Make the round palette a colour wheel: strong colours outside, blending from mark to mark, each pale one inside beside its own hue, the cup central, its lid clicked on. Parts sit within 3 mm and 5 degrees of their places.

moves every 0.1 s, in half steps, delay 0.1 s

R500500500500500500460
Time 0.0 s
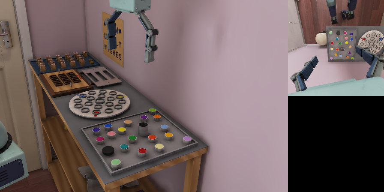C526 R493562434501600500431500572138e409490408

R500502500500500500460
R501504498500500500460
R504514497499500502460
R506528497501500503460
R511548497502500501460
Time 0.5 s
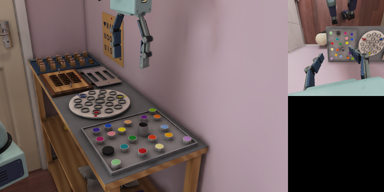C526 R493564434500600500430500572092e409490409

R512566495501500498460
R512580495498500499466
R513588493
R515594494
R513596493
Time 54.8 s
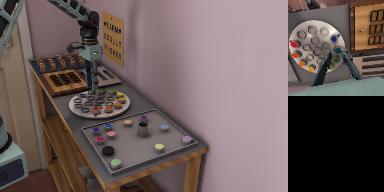C526 R449628533500600500439500579036e411516465

R531498414
R532498408
R532500408
R531500410
R533500411
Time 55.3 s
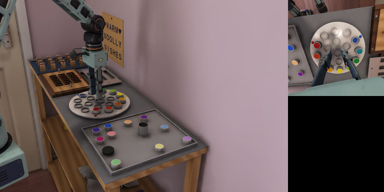C526 R457627510500600501439500579036e413506453

R534500409
R533500406
R532500408
R531502410
R531506414
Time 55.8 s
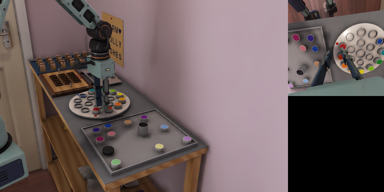C526 R466627485500600500439500579036e416500440

R528510424
R523514442
R514514462
R507512479
R502506492
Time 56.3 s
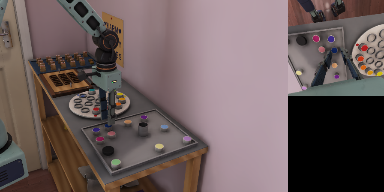C526 R473630467500600500439500579036e420498434

hold
hold
R501512503
R501522503
R501522503
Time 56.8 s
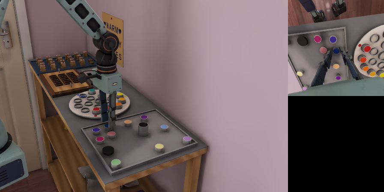C526 R473632466500600500439500579036e421498435

R500514500500500500479
R498506499500498500500
R500502500500494500500
R500500500
R500498500
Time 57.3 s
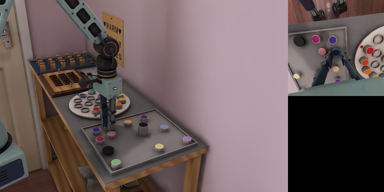C526 R473635466500600499437500578027e423500437

R499492502
R498482504
R493464512
R485452526
R472460551
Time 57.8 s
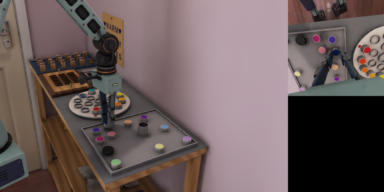C526 R472631467500600500437500578026e420498435

R460478572
R454492587
R449500593
R448502595e479516543
R448500595
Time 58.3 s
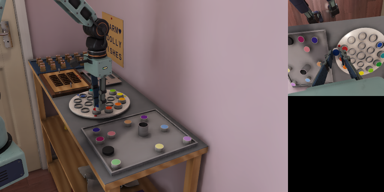C526 R462625487500600499437501578026e414499439

R447500596
R447502596
R449508593
R450514591
R456520579
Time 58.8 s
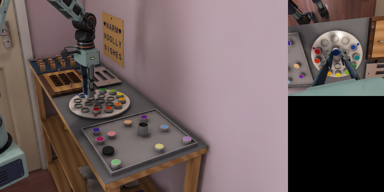C526 R447626513500600499437501578026e409505453

R464522565
R478516540
R489508519
R496502507
hold
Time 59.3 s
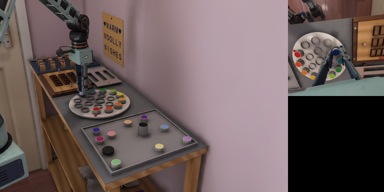C526 R439630528500600499437500578026e407512462

hold
hold
R501504498
R501510498
R500514500
R500512500
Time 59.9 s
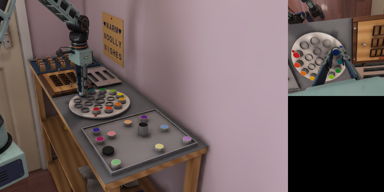C526 R439631528500600500437500578026e407512462

R500508500
R500504500500500500510
hold
hold
hold
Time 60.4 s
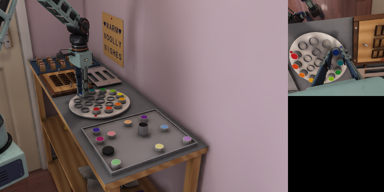C526 R439633528500600500437500578037e407513463

R500498500
R500492500
R501482498
R503466495
R505456487
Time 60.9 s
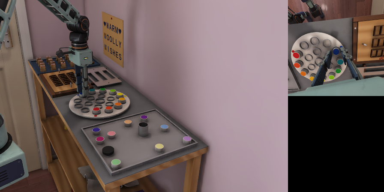C526 R439630528500600500437500578036e407512462

R513466464
R522484439
R529494418
R534498402500500500500
R536500399
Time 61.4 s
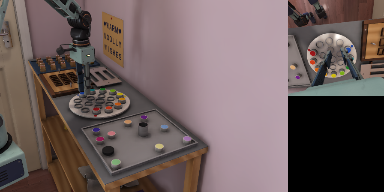C526 R444624513500600500437500578036e408505452

R537500395
R537500395
R537500395
R536500397
R536502399
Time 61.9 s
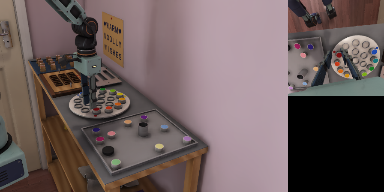C526 R454624484500600501437499578036e411496436

R535510400
R532518408
R524526431
R516528454
R509520480
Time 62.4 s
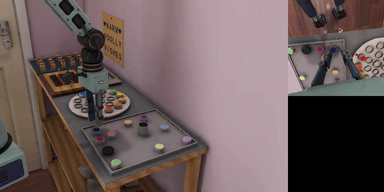C526 R463629460500600500437500578036e413494426

R504512493e502504513
hold
hold
hold
R499510502
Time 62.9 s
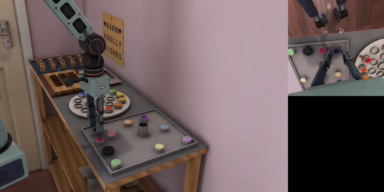C526 R463631458500600500437500578036e415494428

R499520502
R499520502
R500514500500500500480
R500508500500498500500
R502502501500494500500
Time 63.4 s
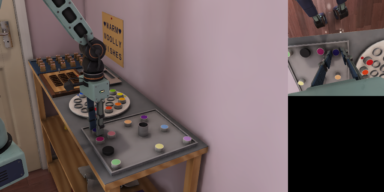C526 R463635459500600500437500578034e417496431

hold
R500498500
R500490500
R499480502
R493464512
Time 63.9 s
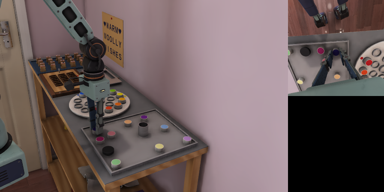C526 R463634459500600500435500576026e416496431

R486454525
R477462546500500500500
R468480567
R462494582
R460500585
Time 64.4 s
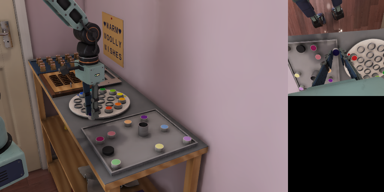C526 R457625471500600499435501576026e411494428

R459500587
R456500588
R455500589
R458502589
R460508590
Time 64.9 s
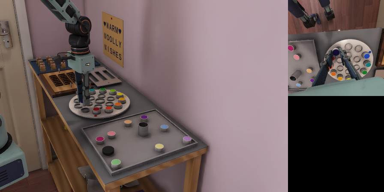C526 R445625495500600499435501576026e408497439

R461514583e484526553
R463518575
R470520559
R482516536
R493508517
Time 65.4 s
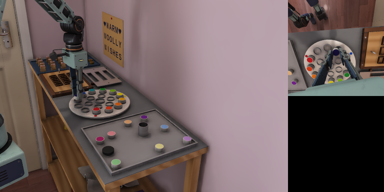C526 R436630515500600499435501576026e405505453

R497502505
R499500502
hold
hold
R500506500
R500512500
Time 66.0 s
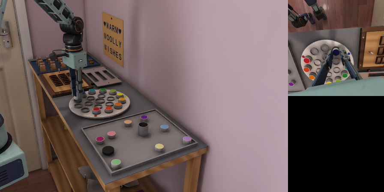C526 R435630517500600500435500576026e405506455

R501514498
R501512498
R500508500
R500504500500500500510
hold
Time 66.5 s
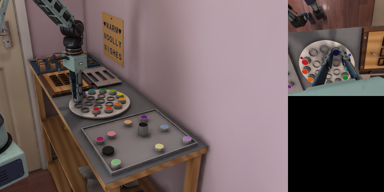C526 R435633517500600500435500576026e405507456

hold
R500500500
hold
R500494500
R500484500
R505474498
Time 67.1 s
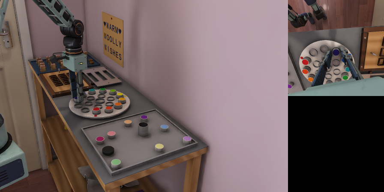C526 R435632516500600500435500576036e405507456

R513470493
R532480483
R551492473
R571498466
R584500460
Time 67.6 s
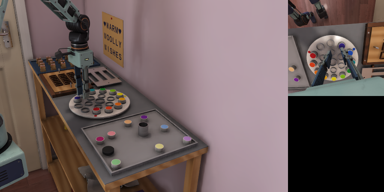C526 R444627512500600500435500576036e408504452

R588500457
R590500456
R591500455
R591500455
R591500455
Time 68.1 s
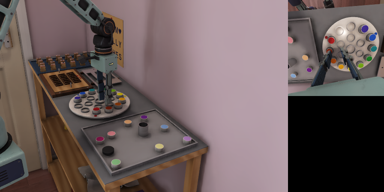C526 R469627500500600500435500576036e418505449

R590500456
R589500458
R590502456
R585506458
R576510462
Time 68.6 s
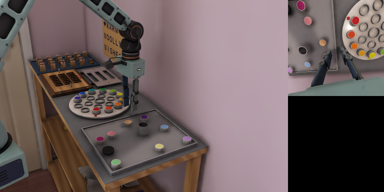C526 R494628488500600500435500576036e431509447

R559514471
R537514482
R518512492
R508506498
hold
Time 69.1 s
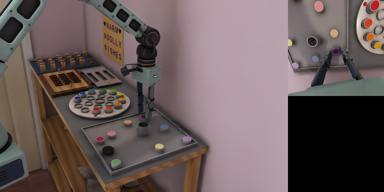C526 R505631482500600500435500576036e440514447

hold
hold
R497512501e498504508
R497522501e500508512
R500522500
R500512500500500500480
